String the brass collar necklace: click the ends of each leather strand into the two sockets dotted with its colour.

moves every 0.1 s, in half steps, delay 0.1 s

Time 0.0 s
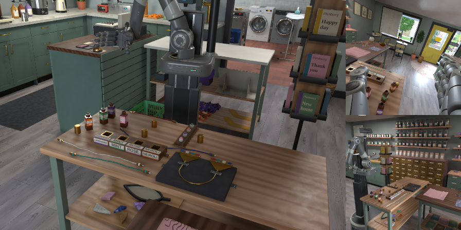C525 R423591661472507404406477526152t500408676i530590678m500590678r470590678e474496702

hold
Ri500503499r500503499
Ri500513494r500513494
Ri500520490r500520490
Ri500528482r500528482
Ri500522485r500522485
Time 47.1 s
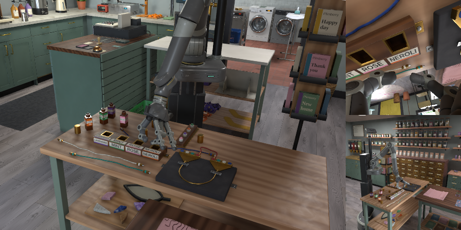C525 R479665535475587458568485428026t500474658i530624657m500523660r470619662e529515592

R387498490517532510500r500505496
R383498492518530505500r500503497
R390498494518526497500e404516500
R401496495514524492500
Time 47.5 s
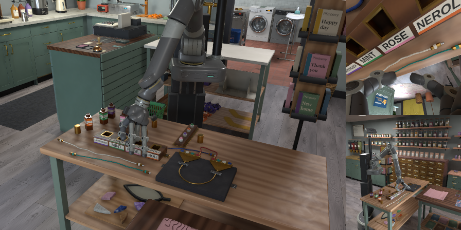C525 R454664534463590478549499413026t500474658i530624657m500523660r470623658e520519589

R403500494513520488500e400528508
R393506495512518482500e392542508
R385514497509518474500e386558509
R383522498504514470500e380572515
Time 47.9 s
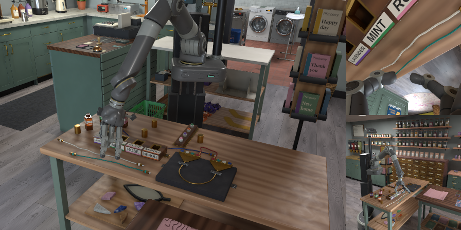C525 R431665533471595493535503407026t500474658i530624657m500523660r470624657e497526590

R389524498500510469500
R399522497496508470500
R410522498492506471500
R434516500492504479500
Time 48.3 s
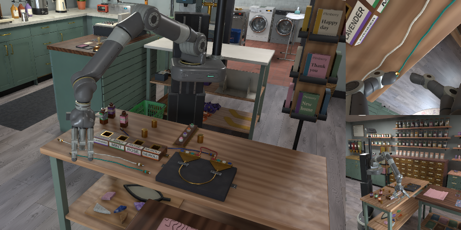C525 R409671532494600494528496404026t500474658i530624657m500523660r470624657e472543594

R457510502492502488500
R481504499495500495500
hold
hold
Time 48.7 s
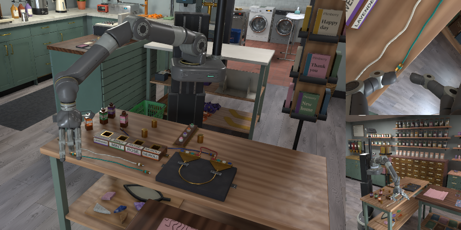C525 R401673532502599490526490404026t500474658i530624657m500523660r470624657e461555598

R500498500500500500500
hold
R500500500
R502504499500498500500t500499500m500502500
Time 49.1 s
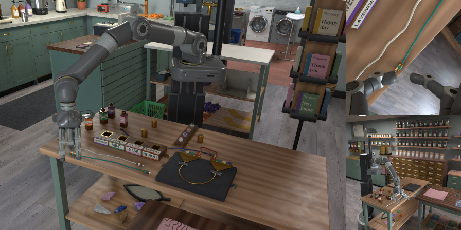C525 R401673532503599490526490404026t500474658i530624657m500523660r470624657e461555599

R503518503500492500500
R505534509500488500500
R504538507500488500500
R503534503
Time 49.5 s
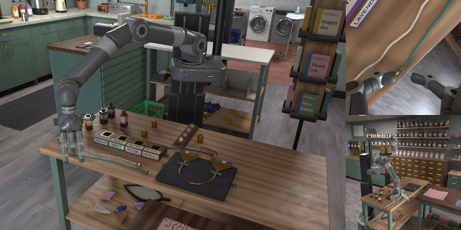C525 R401678533503599490532490406029t500473658i530624657m500525660r470624657e460557599

R502526501500498500500
R501516502
hold
hold
